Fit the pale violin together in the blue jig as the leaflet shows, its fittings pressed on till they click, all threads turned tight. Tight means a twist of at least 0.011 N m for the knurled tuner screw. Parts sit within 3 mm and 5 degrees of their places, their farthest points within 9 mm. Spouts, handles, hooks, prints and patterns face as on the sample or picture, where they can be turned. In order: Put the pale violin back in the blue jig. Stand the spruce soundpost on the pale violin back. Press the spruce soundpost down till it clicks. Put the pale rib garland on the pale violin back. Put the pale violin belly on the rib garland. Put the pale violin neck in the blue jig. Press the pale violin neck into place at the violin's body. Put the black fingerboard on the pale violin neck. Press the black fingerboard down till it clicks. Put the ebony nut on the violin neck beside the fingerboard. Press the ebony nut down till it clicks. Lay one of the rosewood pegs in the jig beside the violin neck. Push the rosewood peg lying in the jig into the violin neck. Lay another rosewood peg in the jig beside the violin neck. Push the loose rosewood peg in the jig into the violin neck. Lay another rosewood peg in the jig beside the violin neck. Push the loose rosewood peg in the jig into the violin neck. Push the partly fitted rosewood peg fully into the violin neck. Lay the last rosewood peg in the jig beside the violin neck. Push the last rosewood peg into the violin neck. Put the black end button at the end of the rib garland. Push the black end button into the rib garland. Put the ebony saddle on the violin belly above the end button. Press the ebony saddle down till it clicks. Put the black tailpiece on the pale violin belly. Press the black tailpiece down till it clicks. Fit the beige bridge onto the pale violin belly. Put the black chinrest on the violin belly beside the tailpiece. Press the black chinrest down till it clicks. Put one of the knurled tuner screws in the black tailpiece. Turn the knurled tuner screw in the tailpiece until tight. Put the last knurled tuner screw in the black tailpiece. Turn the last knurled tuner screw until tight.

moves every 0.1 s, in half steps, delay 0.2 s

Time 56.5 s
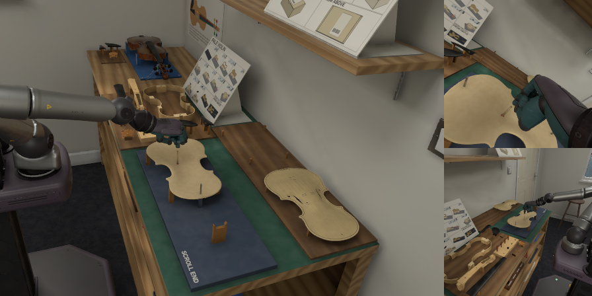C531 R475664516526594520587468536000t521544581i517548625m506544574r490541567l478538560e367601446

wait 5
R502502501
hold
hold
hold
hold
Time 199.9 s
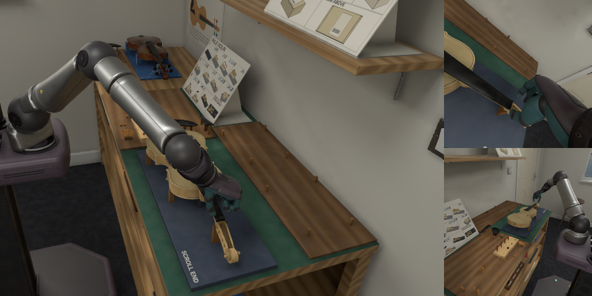C531 R512664440499600502592500539016t515525624i515569625m506543574r490540566l478539560e427587484

hold
Rt505501500i500503500m500500501
Rt528513498i499523500m499500514r500499505l500500501
Rt547534486i503549491m498529546r498509535l500500514
Rt545551469i508560478m497582543r494552553l492523540
Rt519559457i510545476m499601512r493596529l483567535
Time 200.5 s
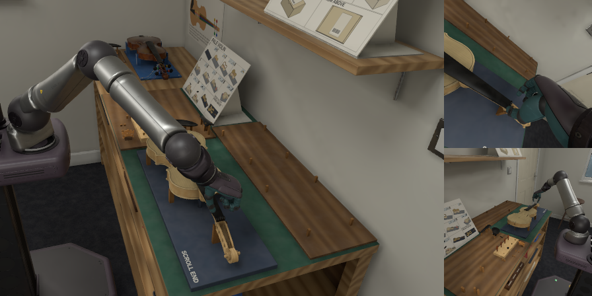C531 R512664440499600502592500539018t544538622i515595625m505546596r490539578l479538564e427587484

Rt494547463i508523483m500573484r495587498l479578509
Rt487527478l486555486
Rt494509493i501499502m501506495r500512491
Rt498494506i494477518m500479513r500494504l499503497
Rt493478513i491445527m500431515r502457516l503479513
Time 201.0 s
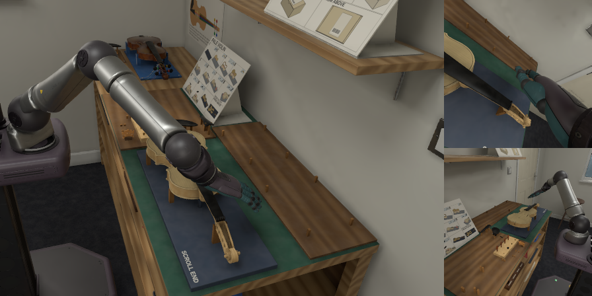C531 R512664440499600502592500539027t560602575i526640601m504648607r483638604l457618589e427587484

Rt482465512i493423519m501405481r505415497l513439510
Rt470457501i498434505m502426454r506417460l518427482
Rt473463495i501460496m502469456r505452451l514448460
Rt482479494i501486497m501494480l510482464
Rt491490496i500496499m500499493
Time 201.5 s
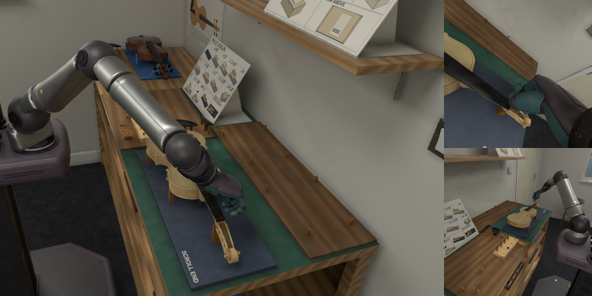C531 R512664440499600502592500539000t531555585i517552626m506544581r490541579l475541577e427587484

Rr500500494l501500494
R496498499504500495500
R494498498508500486500t499500498
R491498495516500477500e483494476
R489498494522498466500t499500499
